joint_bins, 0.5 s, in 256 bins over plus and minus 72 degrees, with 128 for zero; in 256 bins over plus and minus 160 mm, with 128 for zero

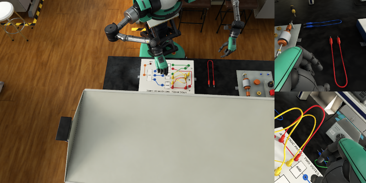R joints 109 72 -85 116 61 -69 56, 576 -278 178, 17 3 -99, 98 -13 16, 17, tips 15 24 125, 15 69 126, 6 44 74, -10 40 66, -22 39 60. L joints 88 62 -73 96 95 -51 27, 597 188 99, -13 -46 -88, -98 22 3, 19, tips 15 -24 124, 15 -71 125, 7 -44 74, -10 -40 66, -21 -39 59. Torso joints 169. Base. Camera 1138 -640 1396, -39 10 -92, 42 90 -8

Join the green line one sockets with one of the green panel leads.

121 122 124 100 122 140 89 3 129 133 126 129 121 126 128 127 126 128 129 126 128 128 125 129 118 124 126 106 134 157 50 128 128 128 128 128 128 128 128 128 128 128 128 128 128 128 128 128 128 128
